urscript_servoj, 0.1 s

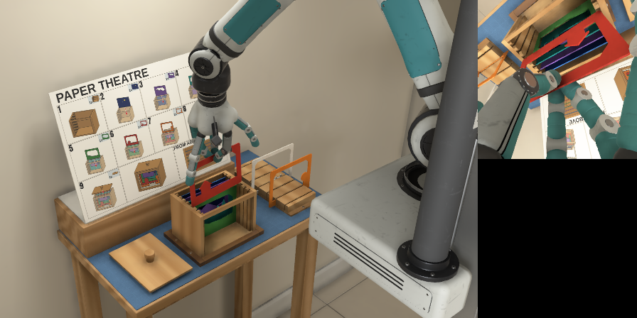R joints -23 23 116 -14 39 30, 521 158 1038, 11 -12 -99, 99 8 10, 1, tips 0 -8 147, 94 -30 143, 7 6 148, -6 6 150, -93 -30 143. Torso joints 786. Base. Camera -448 849 1757, 67 -53 -52, -61 -79 1
servoj([-0.4067, 0.3950, 2.0215, -0.2437, 0.6807, 0.5173])
rq_move(254)
set_thumb([0.000, -0.008, 0.147])
set_index([0.094, -0.030, 0.143])
set_middle([0.007, 0.006, 0.148])
set_ring([-0.006, 0.006, 0.150])
set_little([-0.093, -0.030, 0.143])
set_torso([0.786])
set_base([0.000, 0.000, 0.0000])

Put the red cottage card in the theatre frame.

servoj([-0.4055, 0.4090, 2.0259, -0.2379, 0.6592, 0.5151])
rq_move(255)
set_thumb([0.000, -0.002, 0.144])
set_middle([0.000, 0.000, 0.143])
set_ring([0.001, -0.003, 0.144])
set_base([0.000, 0.000, 0.0001])
